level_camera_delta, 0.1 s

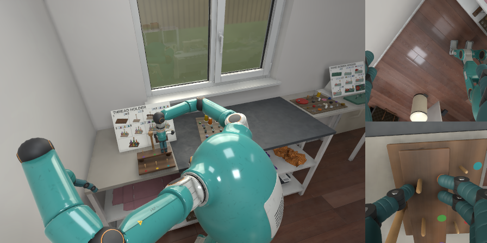R -171 802 893, -1 100 0, 25 0 -97, 30, tips 0 -24 145, 12 23 146, -12 23 146. L -382 532 339, 0 100 0, 60 0 80, 126, tips 0 75 145, 12 -74 147, -12 -74 147. Base. Camera 892, -3 56 83, 100 6 0

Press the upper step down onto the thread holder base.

R499508500500500500501t500500500i500501501m500500500 L499500501 B500500500
